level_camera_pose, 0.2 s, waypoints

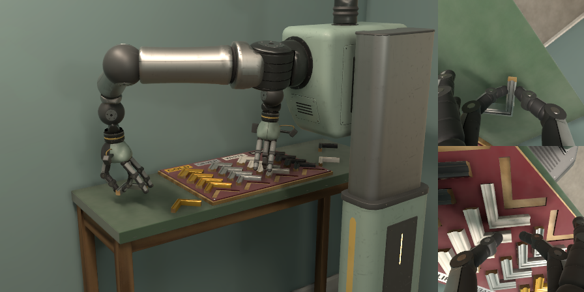R 153 578 1792, -8 100 -5, -19 -6 -98, 25, tips 0 -22 145, 23 95 135, 0 21 146, -23 95 136. L -306 579 1571, 4 100 3, -98 3 21, 8, tips 0 14 144, 23 -89 140, 0 -11 146, -23 -88 140. Base. Camera 636, 0 28 96, 100 1 0
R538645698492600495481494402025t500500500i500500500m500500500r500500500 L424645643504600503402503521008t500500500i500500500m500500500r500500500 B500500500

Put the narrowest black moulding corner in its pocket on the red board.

R547644709493600496481494402025i500506495m500500501r500506495 L433644645505600502402505521000t500481491i500506503m500529483r500506503
